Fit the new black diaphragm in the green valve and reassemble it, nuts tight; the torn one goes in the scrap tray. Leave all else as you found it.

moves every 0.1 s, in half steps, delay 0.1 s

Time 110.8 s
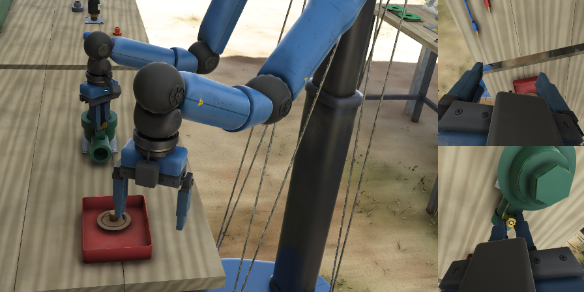C528 R434677591501600500567500574020e501634631 L484637436498600498402499519094e533604496

R499500501501546501500
R500500500500524500490
R500500500500514500490
R500500500500512500490
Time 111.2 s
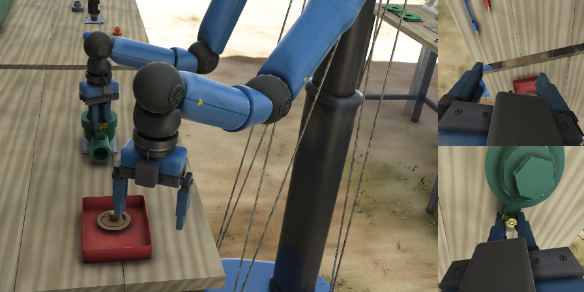C528 R433677591500600500581500558023e501634631 L484637436498600498402499519094e533604496

R500500500500510500490
hold
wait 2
R500500500500504500510
R500500500500498500513
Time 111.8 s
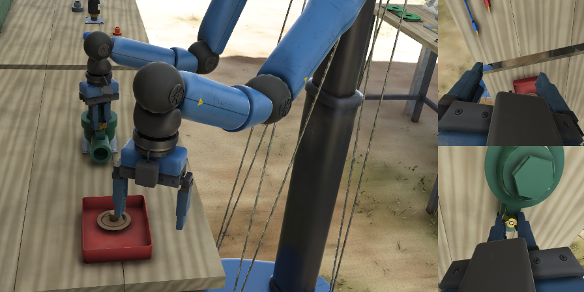C528 R433677591500600500582500558030e501634631 L484637436498600498402499519094e533604496

hold
R500494500
R501476499500500500500
R507460490500496500540
